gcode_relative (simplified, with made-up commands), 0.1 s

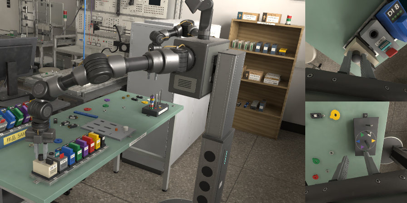R 503 -322 242, 0 0 -100, -97 -24 0, 39. L 420 732 95, 0 0 -100, -84 -54 0, 22. Base. Camera -517 1531 761, 45 -84 -31, -86 -50 9

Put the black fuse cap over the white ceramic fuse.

T2 G91 G1 X0.0 Y0.0 Z0.0 A0.0 B0.0 C0.0 S17.2
